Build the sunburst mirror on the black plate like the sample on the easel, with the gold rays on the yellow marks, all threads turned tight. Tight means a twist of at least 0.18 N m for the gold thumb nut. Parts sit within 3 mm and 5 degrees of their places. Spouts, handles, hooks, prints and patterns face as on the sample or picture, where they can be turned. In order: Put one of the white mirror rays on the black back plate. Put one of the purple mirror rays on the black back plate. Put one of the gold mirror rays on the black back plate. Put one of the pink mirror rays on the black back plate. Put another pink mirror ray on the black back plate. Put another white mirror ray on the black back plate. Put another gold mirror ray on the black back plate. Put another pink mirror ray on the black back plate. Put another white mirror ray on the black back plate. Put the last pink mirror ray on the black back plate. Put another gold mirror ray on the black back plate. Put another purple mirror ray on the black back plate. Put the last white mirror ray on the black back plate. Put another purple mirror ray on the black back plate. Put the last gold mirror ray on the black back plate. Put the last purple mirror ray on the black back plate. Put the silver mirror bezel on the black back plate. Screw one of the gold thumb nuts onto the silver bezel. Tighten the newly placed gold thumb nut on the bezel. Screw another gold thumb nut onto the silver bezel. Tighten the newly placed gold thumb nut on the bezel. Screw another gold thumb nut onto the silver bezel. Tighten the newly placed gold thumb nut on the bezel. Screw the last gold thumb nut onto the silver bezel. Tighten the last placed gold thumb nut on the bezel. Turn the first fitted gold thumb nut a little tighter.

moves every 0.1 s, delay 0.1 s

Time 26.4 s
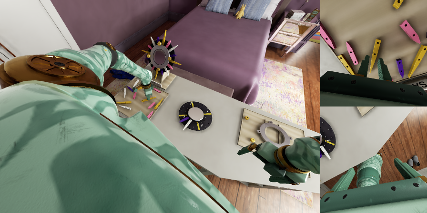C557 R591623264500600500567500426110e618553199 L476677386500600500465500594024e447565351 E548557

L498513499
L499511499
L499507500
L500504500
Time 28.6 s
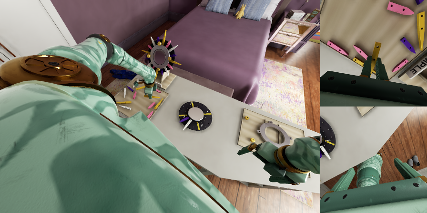C557 R591623264500600500567500426110e618553199 L486667380499600500529500596013e447559353 E548557

L529500482500544499500e515504502
L529500482499543499500
L530500482499543500500
L529500483500544500500
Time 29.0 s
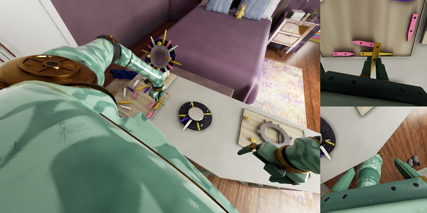C557 R591622264500600500567500426110e618553199 L499667372500600500582500557013e454561353 E548557

L529500483500544500500
L529500482500543500500
L529499482500543499500e522503499
L529499482500544499500
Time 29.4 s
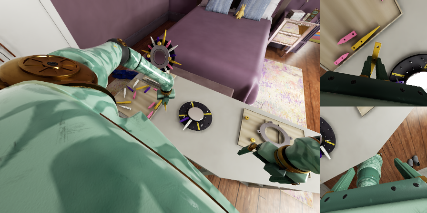C557 R591622264500600500567500426110e618553199 L512668364499600500600501494013e462563353 E548557

L529500483499544500500
L529500482499543500500
L529501482500543500500
L527503484500544499500
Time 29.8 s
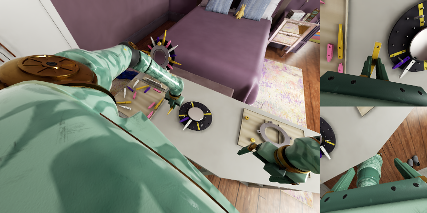C557 R591623264500600500567500426110e618553199 L525668357500600500574500433013e472566351 E548557

L525505485499544499500e523507492
L520507488500540500500e521507492
L515508491500534500500e516508492
L508507495500521500500
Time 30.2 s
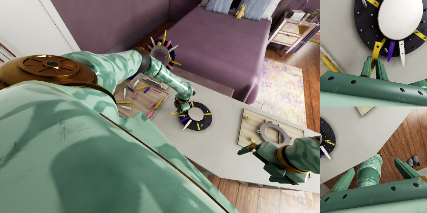C557 R591623265500600500567500426110e618553199 L535671351499600500521500402013e481569347 E548557

L503503498500510499500
L500501499
hold
hold
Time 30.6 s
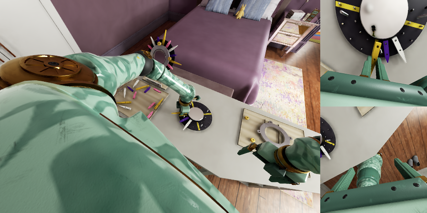C557 R591623265500600500567500426110e618553199 L537672350500600500506500400013e482570346 E548557

L499503500
L498507500
L498510500
L499511500
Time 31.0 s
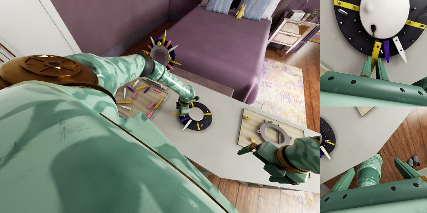C557 R591623265500600500567500426110e618553199 L536674350500600500507500400013e482572345 E548557

L500511500
L500511500
L500508500
L499507499
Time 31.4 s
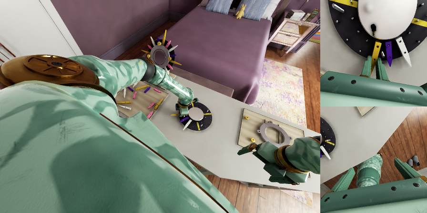C557 R591623264500600500567500426110e618553199 L536679350500600500507500400013e483576343 E548557

L499505500
L499503500
hold
hold
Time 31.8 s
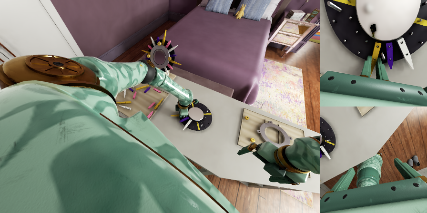C557 R591623265500600500567500426110e618553199 L536681351501600500507500400013e484577342 E548557

L499502500500501502511
hold
L499500500500500501500
L499495499
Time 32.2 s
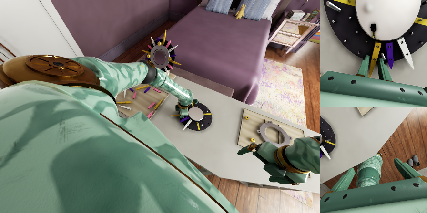C557 R591623265500600500567500426110e618553199 L536681351500600500506500400024e484577342 E548557

L499488500500499500500
L499476500500496500500
L497469500500490500500
L493473501500478500500e488478515
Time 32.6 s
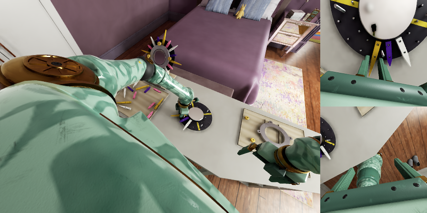C557 R591623265500600500567500426110e618553199 L536674350500600500511500401024e480570347 E548557

L489482501500467500500
L484491501500461501500
L481497502500458501500
L480500502500457500500
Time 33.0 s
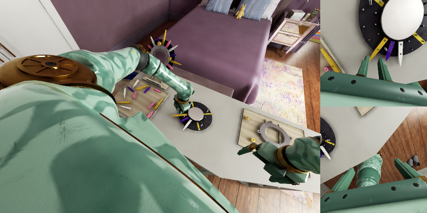C557 R591623264500600500567500426110e618553199 L530667351500600500558501418024e474565351 E548557

L480500501500457500500
L480499501500457500500
L480500502500457500500e485495504
L480500502501457500500
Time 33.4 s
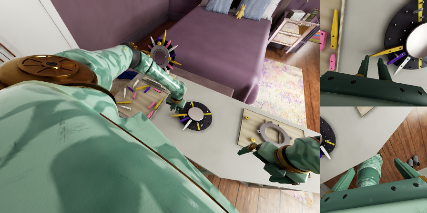C557 R591622264500600500567500426110e618553199 L521667352500600500595500470024e466564352 E548557

L480499502501457501500
L480499501500458500500
L480500502500458500500
L479500502500457500500
